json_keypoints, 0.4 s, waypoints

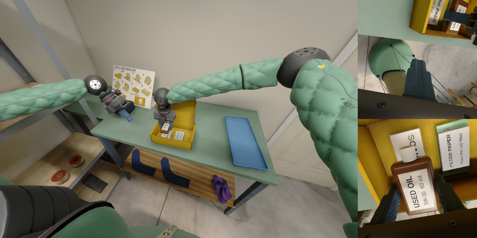R 595 253 937, -1 -1 -100, 6 -100 1, 51. L 507 414 1034, 3 -54 -84, 6 -84 54, 0. Base. Head 17 41. Camera 140 34 1450, 71 22 -67, 29 -96 0
{"right": {"points": [596.1, 253.5, 1056.6, 592.6, 288.4, 936.5, 596.8, 217.1, 936.9]}, "left": {"points": [502.9, 478.0, 1135.4, 507.5, 405.2, 1039.6, 506.4, 422.1, 1028.9]}, "base": [0.0, 0.0, 0.000], "head": [0.299, 0.721]}

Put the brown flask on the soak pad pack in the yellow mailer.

{"right": {"points": [605.4, 258.3, 988.2, 603.7, 291.0, 868.1, 607.1, 225.1, 868.3]}, "left": {"points": [503.0, 477.0, 1136.0, 507.7, 404.1, 1040.3, 506.6, 421.2, 1029.4]}, "base": [0.0, 0.0, 0.001]}
